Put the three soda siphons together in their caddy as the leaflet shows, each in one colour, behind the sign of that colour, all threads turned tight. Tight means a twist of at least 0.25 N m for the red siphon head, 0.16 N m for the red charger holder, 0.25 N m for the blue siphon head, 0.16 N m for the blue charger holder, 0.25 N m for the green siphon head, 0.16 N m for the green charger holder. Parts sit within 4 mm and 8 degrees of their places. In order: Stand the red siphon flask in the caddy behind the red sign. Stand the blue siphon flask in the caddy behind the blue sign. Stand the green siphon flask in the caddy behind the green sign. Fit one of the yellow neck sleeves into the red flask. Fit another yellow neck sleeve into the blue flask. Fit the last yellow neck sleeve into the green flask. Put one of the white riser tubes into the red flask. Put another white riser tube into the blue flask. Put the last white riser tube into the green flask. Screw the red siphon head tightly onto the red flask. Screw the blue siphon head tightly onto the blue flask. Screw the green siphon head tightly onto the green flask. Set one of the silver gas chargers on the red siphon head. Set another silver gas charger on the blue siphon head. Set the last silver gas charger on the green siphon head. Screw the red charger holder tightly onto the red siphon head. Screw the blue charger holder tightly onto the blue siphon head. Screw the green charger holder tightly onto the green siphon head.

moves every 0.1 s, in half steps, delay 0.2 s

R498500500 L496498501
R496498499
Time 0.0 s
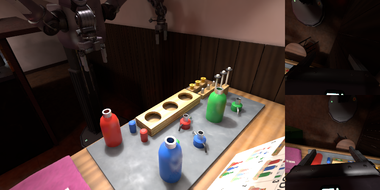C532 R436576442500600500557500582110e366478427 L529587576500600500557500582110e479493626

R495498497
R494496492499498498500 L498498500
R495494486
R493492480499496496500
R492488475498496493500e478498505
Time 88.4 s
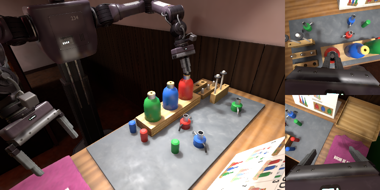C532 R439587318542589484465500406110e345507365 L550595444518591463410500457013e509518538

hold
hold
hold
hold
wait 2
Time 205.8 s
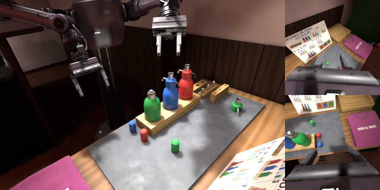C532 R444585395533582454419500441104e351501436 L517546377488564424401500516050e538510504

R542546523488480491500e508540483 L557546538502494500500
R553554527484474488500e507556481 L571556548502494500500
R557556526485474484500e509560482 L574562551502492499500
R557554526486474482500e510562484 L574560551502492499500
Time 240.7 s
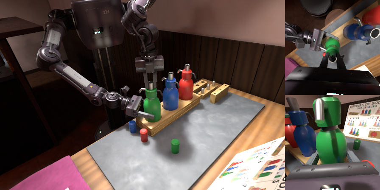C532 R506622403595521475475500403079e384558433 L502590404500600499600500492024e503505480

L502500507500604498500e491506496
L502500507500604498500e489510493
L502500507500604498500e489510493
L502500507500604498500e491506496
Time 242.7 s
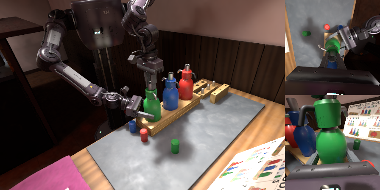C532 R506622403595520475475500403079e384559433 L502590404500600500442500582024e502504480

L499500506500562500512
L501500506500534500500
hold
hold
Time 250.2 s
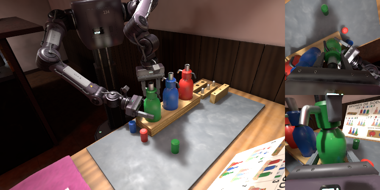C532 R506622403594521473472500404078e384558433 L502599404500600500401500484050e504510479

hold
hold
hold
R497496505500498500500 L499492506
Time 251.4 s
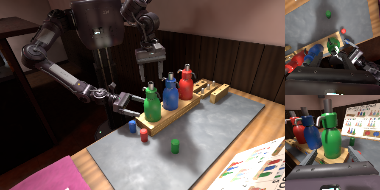C532 R491619407595521475474500403104e370553432 L503581404500600500402500481065e502501482

R500496508 L593496549500480500500
L590502553500482500500
L586506554502484500500
L584508553502484500500
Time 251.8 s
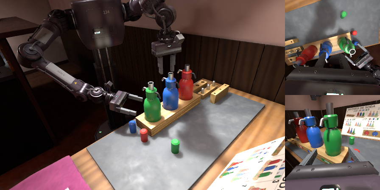C532 R487618409595521475474500403104e366552432 L522577414500600499407500464043e515497489

L583510555500484500500
L583514557500486500500
L582518559500486500500
L580520559500486500500
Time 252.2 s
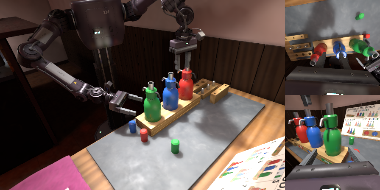C532 R486618408595521475474500403104e366552432 L541580425500600500412500453043e528497498

L578520558500486498500
L576522560500486498500
L574524561500486500500
L573528563500486500500e525514533
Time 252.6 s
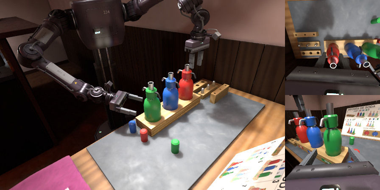C532 R487618409595521475474500403104e366552432 L560584438500600500417500444043e538499508

L571530563500486500500
L569532564500486500500
L566536566500486498500e526536529
L564540565500486498500e524542527
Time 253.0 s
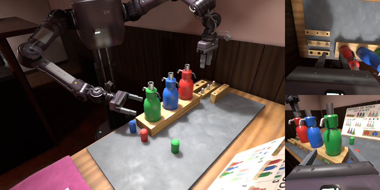C532 R487618409595521475474500403104e366552432 L576591451499600500424500435043e545502517

L561544564500484500500e521546524
L555548561500484500500e516540520
R498498501 L549556559500484500500e513540515
L544564556500482498500e510548509
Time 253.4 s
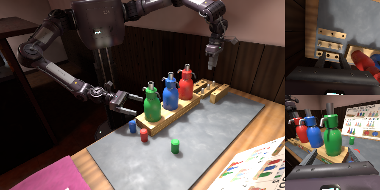C532 R487618409595521475474500403104e366552432 L591601466500600500432500426043e550510525

L534572547500482498500e509552506
L524572535498484500500e506554499
L511560521498488500500
L503544511500492498500
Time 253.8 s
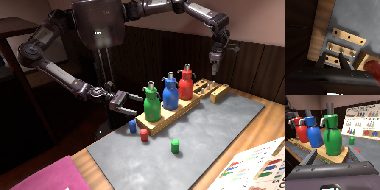C532 R487618409595521475474500403104e366552432 L601617477500600500442500418043e553520530

L497520503
hold
hold
hold
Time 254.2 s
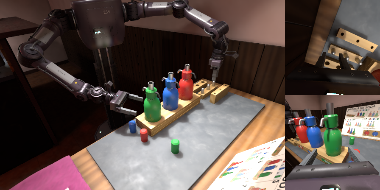C532 R487618409595521475474500403104e366552432 L602625479500600500447500415043e553526529

hold
hold
L496496499
L495496497
L494496499
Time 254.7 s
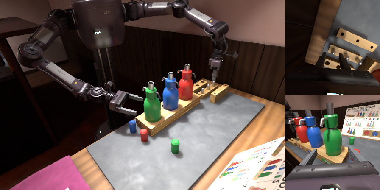C532 R487618409595521475474500403104e366552432 L602625479500600500447500415043e553526529

hold
hold
L498518501
L496538501
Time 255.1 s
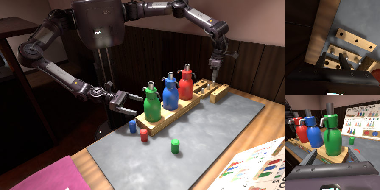C532 R487618409595521475474500403104e366552432 L602625478500600500447500415043e553526529

L496542501
L498536501
L496522501
hold
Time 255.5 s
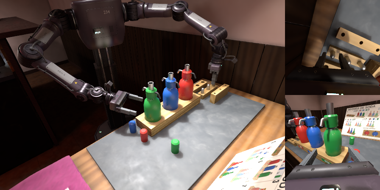C532 R487618409595521475474500403104e366552432 L602633478500600500447500415043e553530527

L497496503
L497496503500498500470
hold
hold
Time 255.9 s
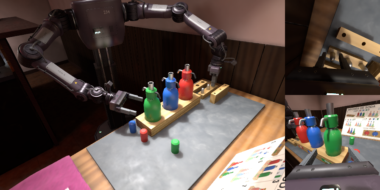C532 R487618409595521475474500403104e366552432 L602635478500600500447500415043e552532526

hold
hold
hold
hold
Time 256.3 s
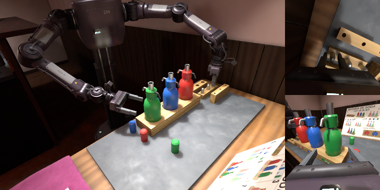C532 R487618409595521475474500403104e366552432 L602635478500600500447500415034e552532526

L497496503498500500493
L497492503
L496474501
L496450501500500500504
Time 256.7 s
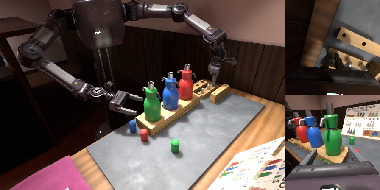C532 R487618409595521475474500403104e366552432 L602635478500600499447500415017e552532526

L490424498
L481408493
L468404486
L456408477
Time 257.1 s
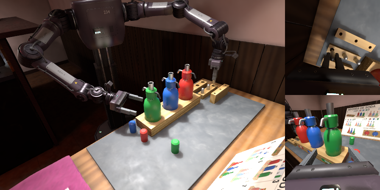C532 R487618409595521475474500403104e366552432 L601622477500600499447499415017e554526530

L449412471
L448414469e493462488
L444418468e490458483
L440420467e487454478
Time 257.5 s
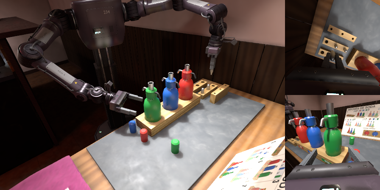C532 R487618409595521475474500403104e366552432 L592602472500600499447499415017e554517534

L440422467e481446475
L439422464e477444470
L437424464e473448467
L435428462e470450464
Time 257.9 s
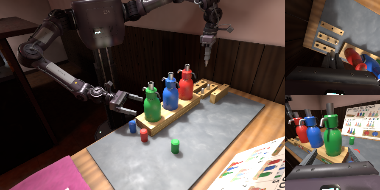C532 R487618409595521475474500403104e366552432 L581587465500600499447500415017e551506533

L433432461e466452461
L431436461e463454458
L429448460e459456457
L431464461e457458459
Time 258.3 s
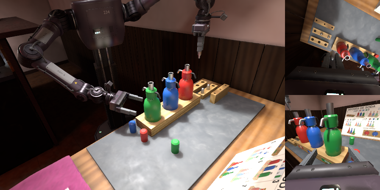C532 R487618409595521475474500403104e366552432 L566569455500600500447500415017e545495527

L444492468e468474463
L459518476e485498470
L476538488e499514479
L491542496
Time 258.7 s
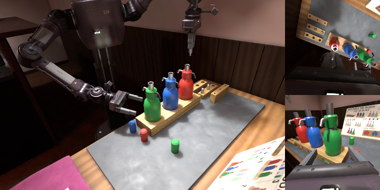C532 R486618409595521475474500403104e366552432 L552564446500600500447500415017e537486521

L498524501
L497506503
hold
hold
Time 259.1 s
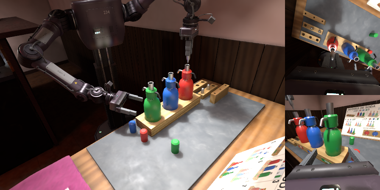C532 R487618409595521475474500403104e366552432 L551571445500600500447500415017e538488519

L498502501
L498508501
L498514501
L497518503
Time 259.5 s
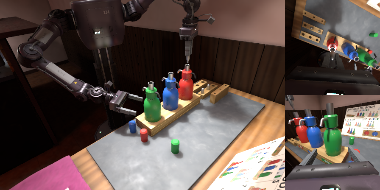C532 R487618409595521475474500403104e366552432 L550572445500600499447500415017e538489519

L497524503
L498530501
L500528502
L499522504
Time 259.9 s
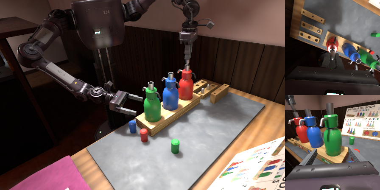C532 R487618409595521475474500403104e366552432 L550577445500600500447500415017e540491519

L499514504
L498506501
L498502501
hold
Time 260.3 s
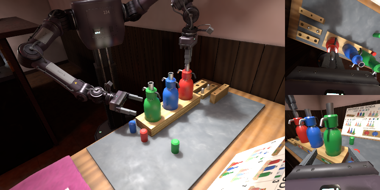C532 R487618409595521475474500403104e366552432 L550581445500600500447500415017e541493518

hold
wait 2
L497498503502500500526
hold
hold
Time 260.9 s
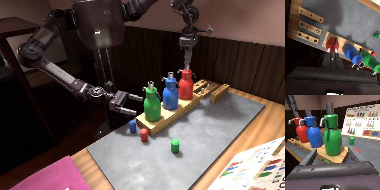C532 R487618409595521475474500403104e366552432 L550582445500600499447500415017e541493518

hold
hold
hold
L500486502
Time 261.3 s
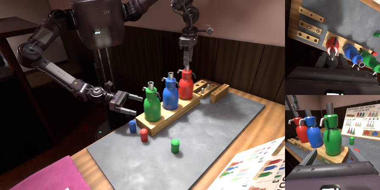C532 R487618409595521475474500403104e366552432 L550582445500600500447500415043e541493518

L498464501
L500446502
L505436505
L516448510500498498500
